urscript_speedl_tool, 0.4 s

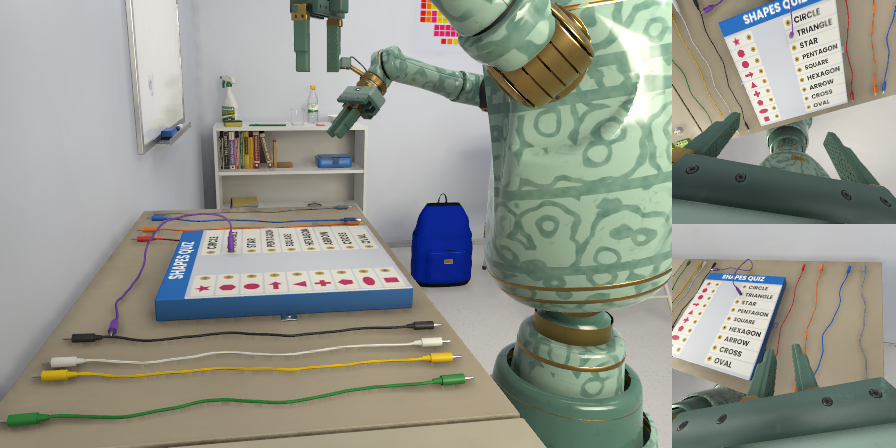R 2 133 1300, -59 71 -39, -55 1 84, 22. L -28 -10 944, 0 100 0, 37 0 93, 110. Base. Camera 359, 0 26 97, 100 -1 0

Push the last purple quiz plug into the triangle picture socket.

speedl(in_tool([0.000, 0.000, 0.000, 0.00, 0.00, 0.00]), a=5) # right
rq_move(205) # right
speedl(in_tool([0.019, -0.030, 0.001, 0.00, 0.00, 0.11]), a=5) # left
rq_move(93) # left
set_base([0.000, 0.000, 0.000])
